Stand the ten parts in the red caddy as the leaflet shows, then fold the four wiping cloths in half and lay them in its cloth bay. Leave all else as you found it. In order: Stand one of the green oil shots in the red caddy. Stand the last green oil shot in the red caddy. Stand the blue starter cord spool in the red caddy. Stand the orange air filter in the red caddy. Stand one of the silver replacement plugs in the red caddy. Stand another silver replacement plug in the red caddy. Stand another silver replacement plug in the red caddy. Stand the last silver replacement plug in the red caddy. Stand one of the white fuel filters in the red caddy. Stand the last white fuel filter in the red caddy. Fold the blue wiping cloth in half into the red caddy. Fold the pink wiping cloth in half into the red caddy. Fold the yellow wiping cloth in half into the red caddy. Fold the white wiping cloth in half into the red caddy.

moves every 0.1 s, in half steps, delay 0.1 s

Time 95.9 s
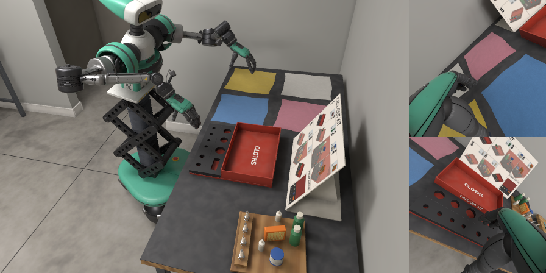C539 R471706536500600500593500462096t515488623i521606624m504606625r487607622l472604602e364647531 L539696628500600500407500538096t515512623i521394624m504394625r487393622l472396602e501688712

hold
B500499501
B500496503
B499491505
B499485508
B499481511
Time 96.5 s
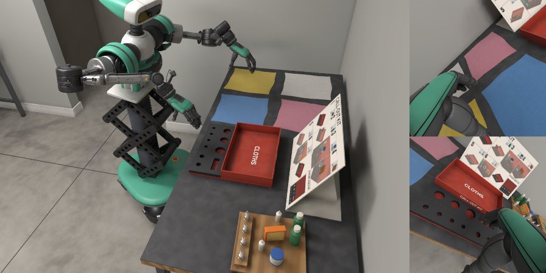C539 R472706535500600499593500463096t515488623i521606624m504606625r487607622l472604602e365647527 L539696628500600500407500537096t515512623i521394624m504394625r487393622l472396602e498688711

L498498496 B499477513
B499472516
B499468518
B499464521
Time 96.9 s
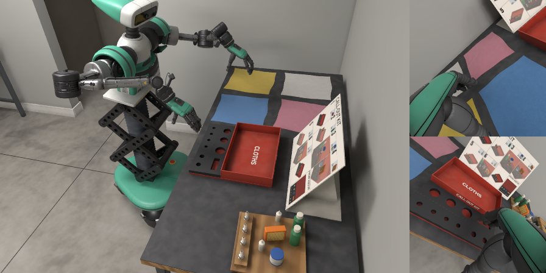C539 R472706528500600499594500467096t515488623i521606624m504606625r487607622l472604602e366647515 L535696624500600500406500533096t515512623i521394624m504394625r487393622l472396602e491687705

B498461523
B498457525
B498453527
B499450529
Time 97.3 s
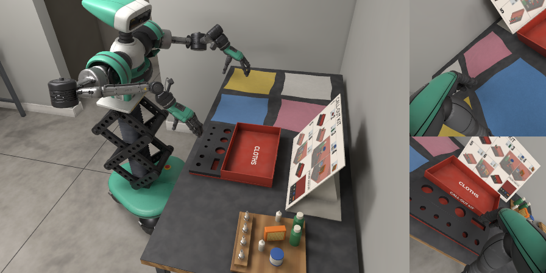C539 R473706517500600500597500474096t515488623i521606624m504606625r487607622l472604602e368647497 L529696618500600500404500526096t515512623i521394624m504394625r487393622l472396602e479687695

R500500497 B499448530
B499446531
B498443533
B498441534
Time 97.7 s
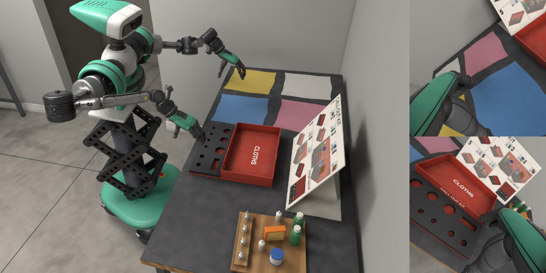C539 R476706504500600500598500483096t515488623i521606624m504606625r487607622l472604602e374647473 L523696609500600500402500517096t515512623i521394624m504394625r487393622l472396602e466688681

B498440535
B499439535
B499438536
B498437536
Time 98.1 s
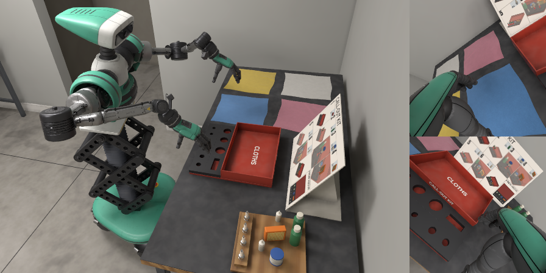C539 R481706489501600500600499493096t515488623i521606624m504606625r487607622l472604602e383647448 L517696598500600500400500507096t515512623i521394624m504394625r487393622l472396602e453688664

B498437536
B498438536
B499439535
B499440535
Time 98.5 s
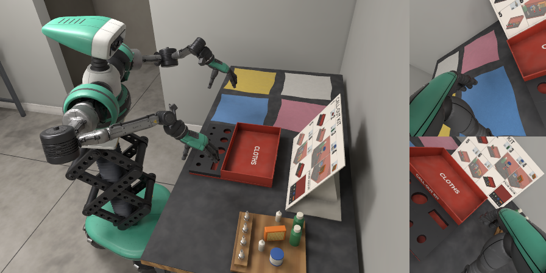C539 R488706474501600500600499504096t515488623i521606624m504606625r487607622l472604602e394647423 L511696587500600500400500496096t515512623i521394624m504394625r487393622l472396602e441687645

B499441534
B498443533
B498445532
B498448530
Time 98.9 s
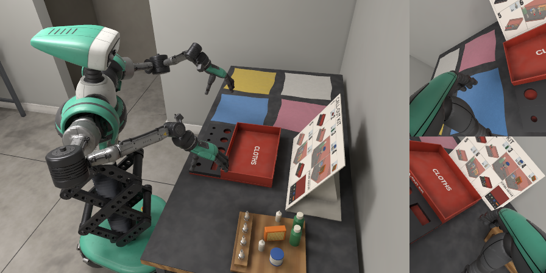C539 R496706461500600500599500514096t515488623i521606624m504606625r487607622l472604602e407647401 L508696575500600500401500486096t515512623i521394624m504394625r487393622l472396602e432688627

B498450529
B498453527
B499457525
B499461523
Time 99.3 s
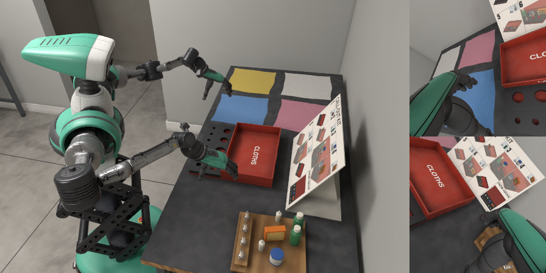C539 R503706450500600500598500522096t515488623i521606624m504606625r487607622l472604602e419647384 L506696566500600500402500478096t515512623i521394624m504394625r487393622l472396602e426688611

B499464521
B498468519
B499472516
B499476513
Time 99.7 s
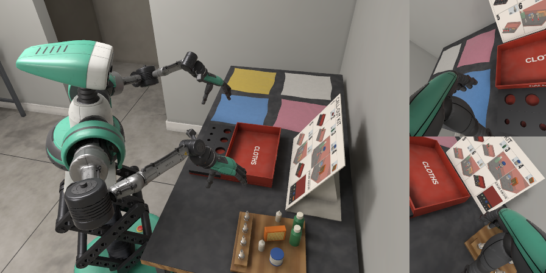C539 R509706444500600500596500528096t515488623i521606624m504606625r487607622l472604602e429647373 L505696559500600500404500472096t515512623i521394624m504394625r487393622l472396602e422688600

B499481511
B499486508
B500491506
B500495503
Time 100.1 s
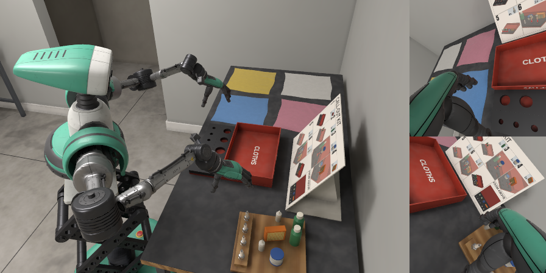C539 R512706440500600500595500531096t515488623i521606624m504606625r487607622l472604602e433647368 L504696555500600500405500470096t515512623i521394624m504394625r487393622l472396602e421687595

hold
hold
hold
hold
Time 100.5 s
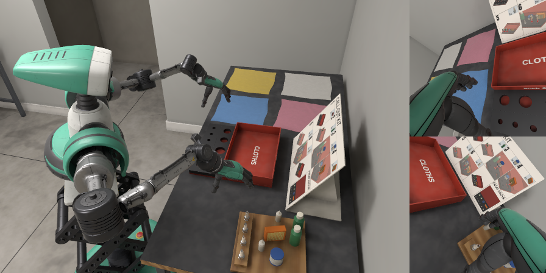C539 R512706440500600500595500531096t515488623i521606624m504606625r487607622l472604602e434647368 L504696555500600500405500469096t515512623i521394624m504394625r487393622l472396602e421687594

Ri501500500r500489501l500498501
Ri502500500m501500500r500458494l502476507
Rm502500500r502436467l506446496
Rm502500500r503449447l507439468
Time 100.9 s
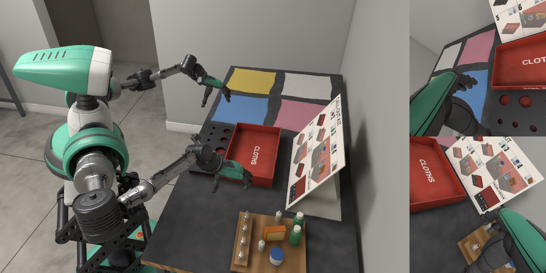C539 R512706440500600500595500531096t515488623i523605624m505606625r488563614l474578609e434647368 L504696555500600500405500469096t515512623i521394624m504394625r487393622l472396602e421687594

Ri501500500r502476456l504462454
Rl502488463
Rl500500483
Ri500498501r500501495l501500494
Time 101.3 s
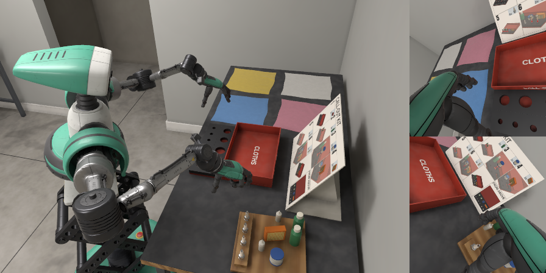C539 R512706440500600500595500531096t515488623i524605624m506606625r490539570l479539562e434647368 L504696555500600500405500469096t515512623i521394624m504394625r487393622l472396602e421687594

R503500500t500506501i500491501m500494500 L496500502
R508500496500502500500t500511501i500486501m500488500 L493500507
R520500492500504500500t500511501i500488500m500488500 L481498516
R532500489500508500500t500513500i500490499m500488500 L473498525
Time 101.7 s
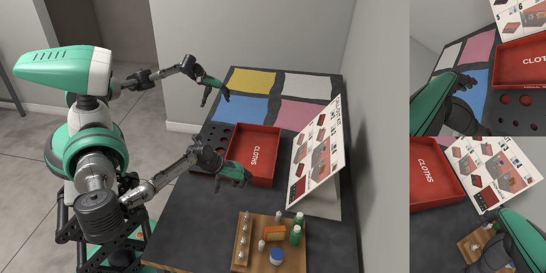C539 R514706439500600500595500530081t515498624i524592626m506596625r490540566l479539559e435648368 L502696557500600500405500469096t515512623i521394624m504394625r487393622l472396602e419688596

R545502485500510500500t500513500i500489500m500488500 L460500536
R557502479500514500500t500513500i500488500m500488500 L449500545
R566502475500516500500t500511500i500494500m500488500 L442498552
R574500474500518500500t500504500i500495500m500495500 L437498556
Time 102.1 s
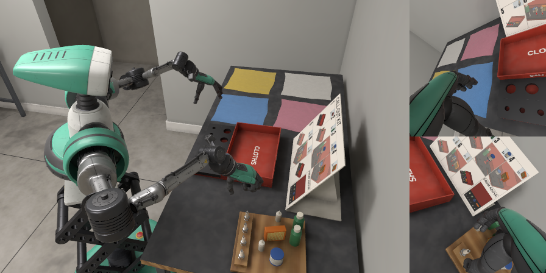C539 R526707435500600500598500521053t515512624i523579625m506581625r490540566l479539559e441647371 L492696566501600500405501469096t515512623i521394624m504394625r487393622l472396602e407688603

R577500473500518500500t500503500i500498500m500496500 L435500557
R577500473500518497500t500502500i500498500 L437500559
R576502472500518497500t501513498i500493499m500492498r500500498l500501498 L437498559
R576502472500518497500t500502500i500498500m500498500r500500499l500501500 L435498557
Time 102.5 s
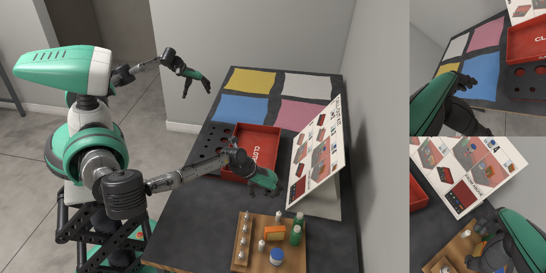C539 R542707429499600500600501508044t515518624i523576625m506576625r490540566l479539559e450640379 L479696578501600500405501469096t515512623i521394624m504394625r487393622l472396602e388685610

R577500471501518498500t500499500i500501500m500501500r500499500l500500501 L435500557499502502500e388442517
R577502471501518498500r500500501 L435500557
R573508473500516497500 L437498556
R566518475498516499500 L441498554
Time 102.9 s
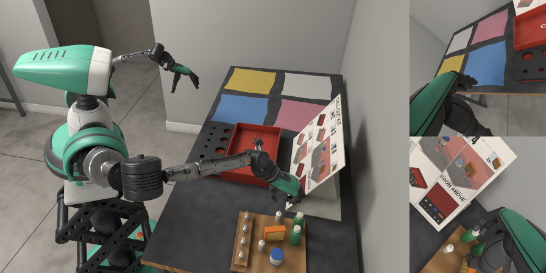C539 R558708424500600500600500495045t515517624i524577625m506577625r490540566l479539560e459638389 L465696590500600500405500470096t515512623i521394624m504394625r488393622l472396602e364669611

R555524477500514500500 L448498547
R540528481500512500500 L457498541
R524526487500508497500 L468498529
R515518493500504497500 L479498520
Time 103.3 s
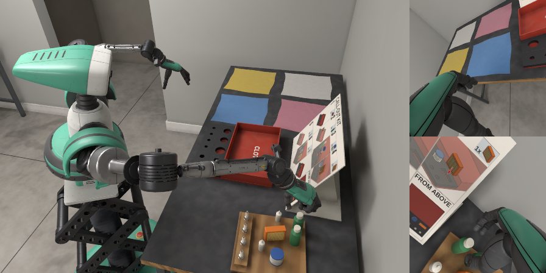C539 R567714420499600500599501487045t515517624i524577625m506577625r490540566l479539560e466641395 L456696599501600500405500470096t515512623i521394624m504394625r487393622l472396602e348652605

R506508495 L489500509
hold
hold
R500500500t500501500 L500500500
R500502500i500499500m500498500
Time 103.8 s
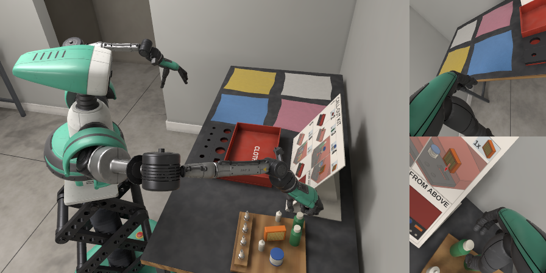C539 R568715420500600500599500486045t515517624i524577625m506577625r490540566l479539560e467642395 L455696600500600500405500470096t515512623i521394624m504394625r487393622l472396602e347650604

R500506500t500506500i500498500r500500499l500500499
R500512500t500502500r500500499l501500500
R498518499498502499500i500499500r501500500
R498522499t500506499i500497499m500496499r500500499l500500499
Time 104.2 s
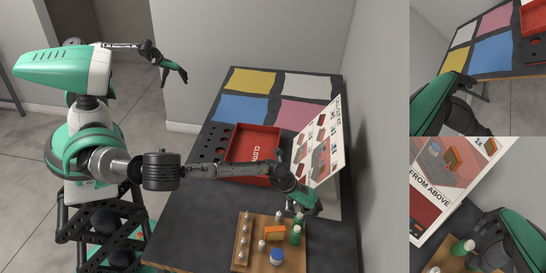C539 R568717420500600500599500486040t515520624i523575625m506575625r490540566l479539559e467643396 L455696600500600500405500470096t515512623i521394624m504394625r487393622l472396602e347650604

R499520502t499500500i500501500m501500500r500500501l499500500
R499514502t500505500i500498500m500498500r499500499l500500499
R500510500t500498501i500500501r500500501l500500501
Rt500502500l501500500
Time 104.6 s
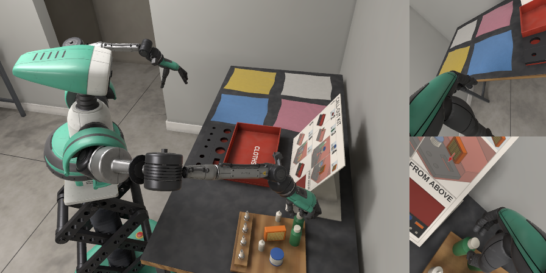C539 R568721420500600500599500485036t515523624i523574625m506574625r490540565l478539559e468643396 L455696600500600500405500470096t515512623i521394624m504394625r487393622l472396602e347650604

Rt500498500i500499500
hold
Rt500504500i500495500m500496500
Rt500504500
Rt500504500i500495500m500496500
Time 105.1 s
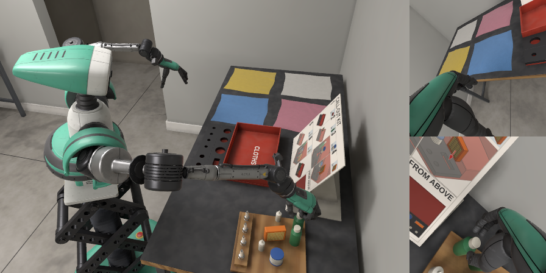C539 R568722420500600500599500485030t515525624i523570625m506570625r490540566l479539559e468643396 L455696600500600500405500470096t515512623i521394624m504394625r487393622l472396602e347650604

Rt500504500i500495500m500496500
Ri500495500m500496500
Rt500503500i500495500m500496500
Rt500504500i500495500m500496500
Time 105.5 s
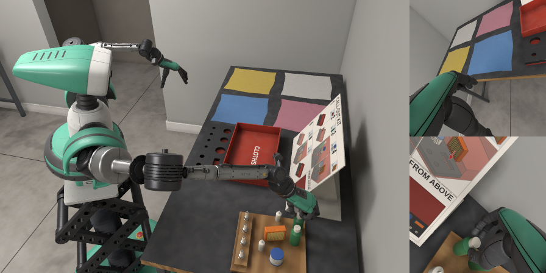C539 R568722420500600500599500485022t515528624i523565625m506566625r490540566l479539559e468643396 L455696600500600500405500470096t515512623i521394624m504394625r487393622l472396602e347650604

Ri500495500m500496500
Rt500504500i500495500m500496500
Rt500499500i500499500m500496500
Rm500496500
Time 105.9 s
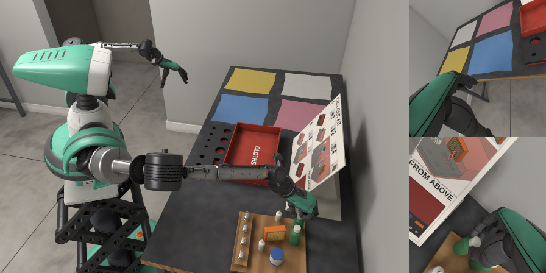C539 R568722420500600500599500485016t515530625i524561626m506561625r490540566l479539559e468643396 L455696600500600500405500470096t515512623i521394624m504394625r487393622l472396602e347650604

Rt500505499i500496499m500499500
Rt501512497i499494498m500499499r500500497l500500498
Rt501511498
Rt501510497m500497498r500500497l501500497
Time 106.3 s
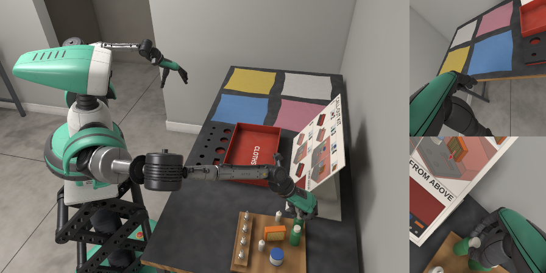C539 R568722420500600500599500485014t515531624i524560626m506561625r490540565l479539558e468643396 L455696600500600500405500470096t515512623i521394624m504394625r487393622l472396602e347650604

Rt501510497i499494498m500496498r500500497
Rr500500497l501501498
Rt501510497i499493498r500500497l500500498
Rt501511497r500500497l500500498
Rm500496498l500500498
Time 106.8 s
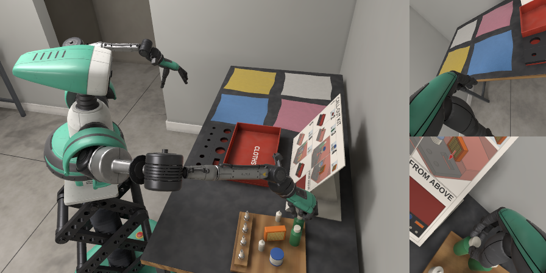C539 R568722420500600500599500485013t515532624i524560626m506561625r490540560l479540555e468643396 L455696600500600500405500470096t515512623i521394624m504394625r487393622l472396602e347650604

Rt502511497r500501497l500501498
R500494500t502512497m500495498l500501498
R498486499
R500470500r499501499l500501499
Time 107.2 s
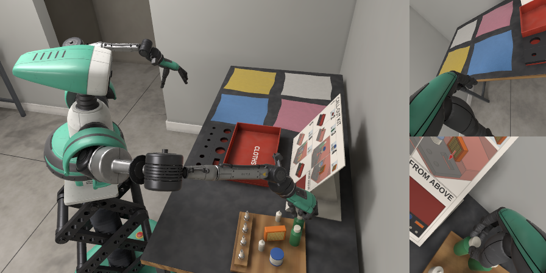C539 R568721420500600500599500485013t515532624i524560626m506561625r491541557l479540552e468643396 L455696600500600500405500470096t515512623i521394624m504394625r487393622l472396602e347650604

R499452502i498492497l500501499
R497432505t502513496r499501499
R493416510r500501499
R479426529502494501500t502514496r500502499
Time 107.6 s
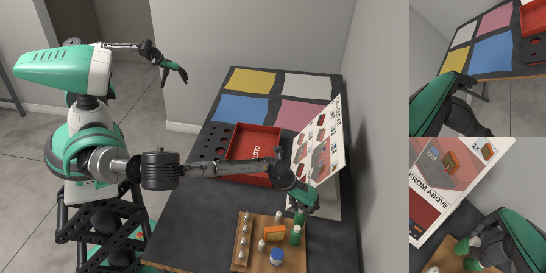C539 R568710420501600500599499485013t515532624i524560625m506561625r490542557l478541551e465639395 L455696600500600500405500470096t515512623i521394624m504394625r487393622l472396602e347650604

R459458559500488503500
R445484579499486502500
R440494585500484500500
R439496587500484500500e485472507
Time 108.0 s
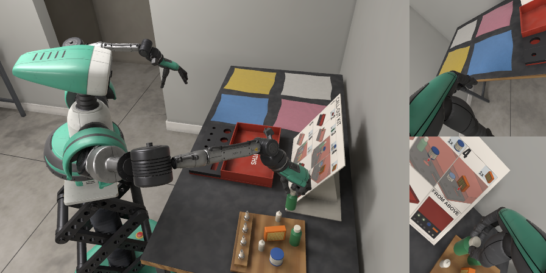C539 R559702433500600499600500493013t515532624i524560625m506561625r490543556l478541551e461634394 L455696600500600500405500470096t515512623i521394624m504394625r487393622l472396602e347650604

R441498588500484500500
R444496590502484501500
R447498590500484503500e502490514
R450498592500484503500e511500515
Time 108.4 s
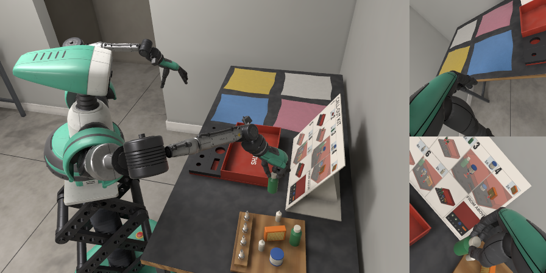C539 R545701454500600500600500507013t515532624i524560625m506561625r490543556l478541551e460629397 L455696600500600500405500470096t515512623i521394624m504394625r487393622l472396602e347651604

R453500594502482501500e517506517
R460498596500480500500e521510522
R464500597500480500500e529520525
R467502599502480501500e534526529
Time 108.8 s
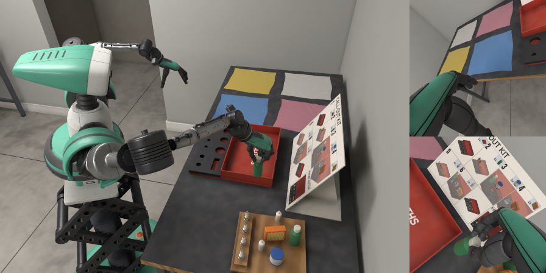C539 R537701472500600499598500519013t515532624i524560625m506561625r490543556l478541551e464631402 L455696600500600500405500470096t515512623i521394624m504394625r487393622l472396602e347651604

R471498601502480501500e535524537
R472500600500482500500e533518547
R473500601500482500500e528508558
R474500599503482500500e522504559
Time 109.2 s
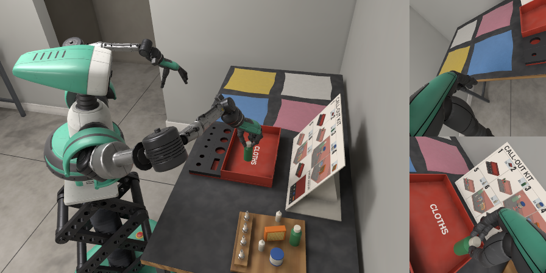C539 R531701493500600499595501532013t515532624i524560625m506561625r490543556l478541551e471635412 L455696600500600500405500470096t515512623i521394624m504394625r487393622l472396602e347651604

R475500592503482500500e531536546
R475504585500482500500e546590532
R482502561500486500500e544608521 Le500500500
R494502525e523570509
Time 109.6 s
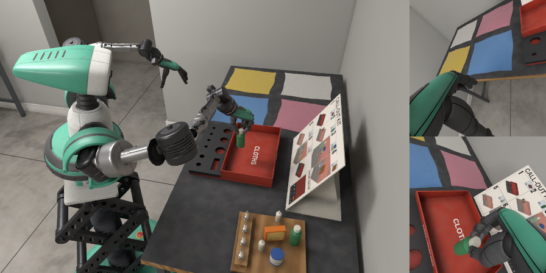C539 R525702513500600499590501544013t515532624i524560625m506561625r490543556l478541551e479649420 L455696600500600500405500470096t515512623i521394624m504394625r487393622l472396602e347651604

R500496503503500500500
R498498499
hold
hold
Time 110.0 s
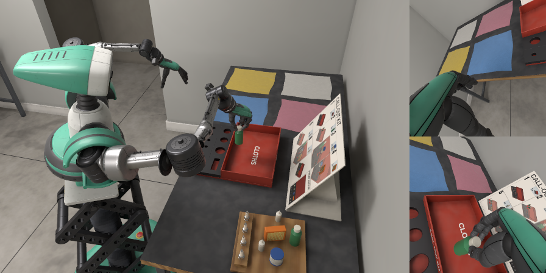C539 R525701514500600500589500545013t515532624i524560625m506561625r490543556l478541551e480652420 L455696600500600500405500470096t515512623i521394624m504394625r487393622l472396602e347651604

hold
R499500492
R495498482e494488484
R491498464e485472470
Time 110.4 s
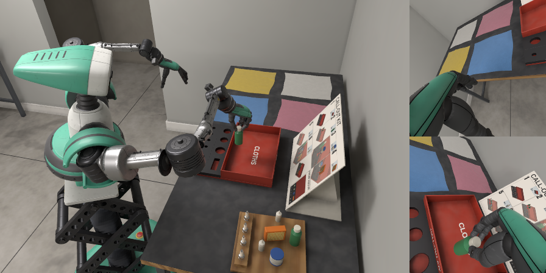C539 R525702513500600500589500545013t515532624i524560625m506561625r490543556l478541551e480651419 L455696600500600500405500470096t515512623i521394624m504394625r487393622l472396602e347651604

R486496446e477464452
R480498427e467460435
R478498413e460466425
R476496405e454480416
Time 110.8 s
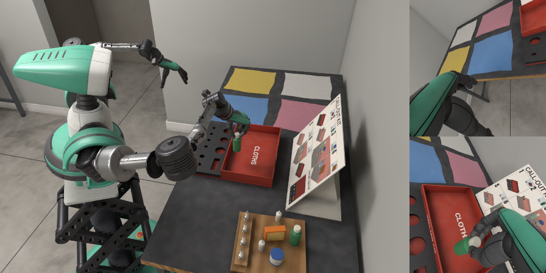C539 R521701499500600501589499545013t515532624i524560625m506561625r490543556l478541551e473643406 L455696600500600500405500470096t515512623i521394624m504394625r487393622l472396602e347651604

R477500401
R475498400
R475498400
R474498401
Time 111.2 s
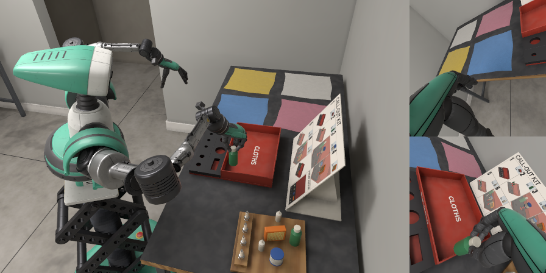C539 R516701478500600501589499545013t515532624i524560625m506561625r490543556l478541551e462647386 L455696600500600500405500470096t515512623i521394624m504394625r487393622l472396602e347651604

R476500402
R476498402
R478498406
R480500420
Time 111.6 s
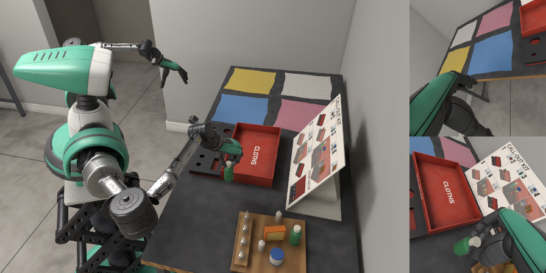C539 R511701458501600501589499545013t515532624i524560625m506561625r490543556l478541551e447659371 L455696600500600500405500470096t515512623i521394624m504394625r487393622l472396602e347651604

R484500435
R491498457
R496498475
R499498487
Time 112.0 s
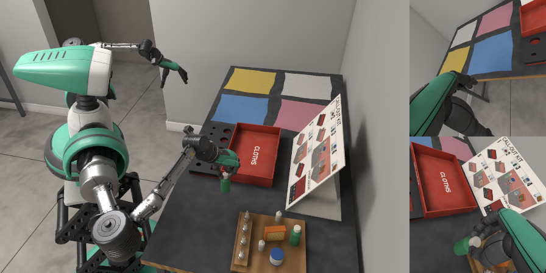C539 R508701448500600501589499545013t515532624i524560625m506561625r490543556l478541551e439667366 L455696600500600500405500470096t515512623i521394624m504394625r487393622l472396602e347651604

hold
R500500500499500502500
hold
hold
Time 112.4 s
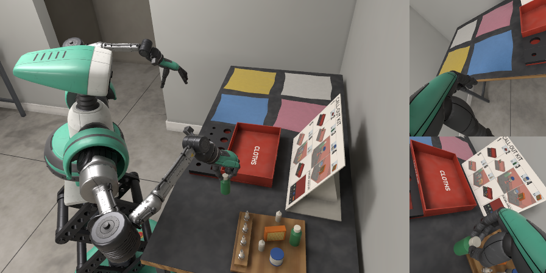C539 R508701447500600500589500545013t515532624i524560625m506561625r490543556l478541551e439667366 L455696600500600500405500470096t515512623i521394624m504394625r487393622l472396602e347651604

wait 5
R500498497
R501498496
R501500491500502500500
R503500485500504500500
R505500479500508500500
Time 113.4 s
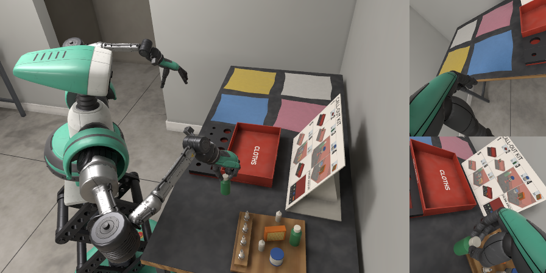C539 R508701446500600500590500544013t515532624i524560625m506561625r490543556l478541551e438668366 L455696600500600500405500470096t515512623i521394624m504394625r487393622l472396602e347651604

R506502475498510499500
R507504473498510499500
R508504471500510500500e488524496 Le500498500
R508506471500510500500e490530498
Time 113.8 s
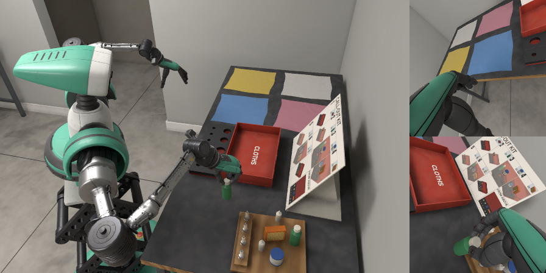C539 R510702440500600499592500538013t515532624i524560625m506561625r490543556l478541551e436671365 L455696600500600500405500470096t515512623i521394624m504394625r487393622l472396602e347651604

R506508475500510500500e490534498
R504514481500510500500e493536500
R504512491500508500500e501536506
R504514501e508536510 Le502504501
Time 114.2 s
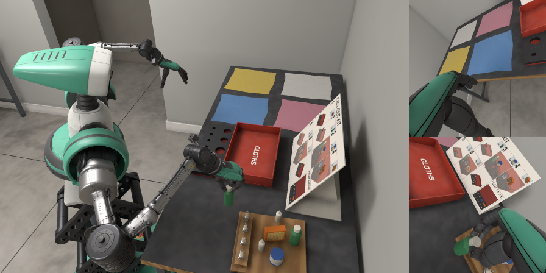C539 R511704436500600500595500531013t515532624i524560625m506561625r490543556l478541551e435679365 L455696600500600500405500470096t515512623i521394624m504394625r487393622l472396602e347651604

R505512511e514532512
R503514519e518532513
R503508527500498500500e523528516
R503508531500496500500e527532521
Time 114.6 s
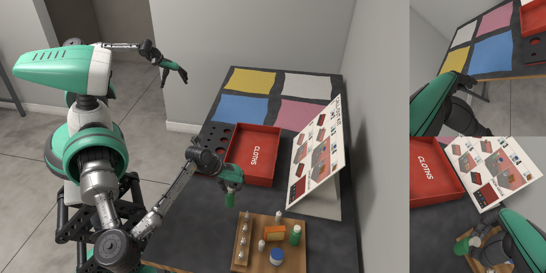C539 R512707438500600500595500530013t515532624i524560625m506561625r490543556l478541551e438686368 L455696600500600500405500470096t515512623i521394624m504394625r487393622l472396602e347651604

R502504538500494500500e530536526
R501502547500492500500e538540534
R501496557501488498500e545540541
R499492565501486498500e548536546
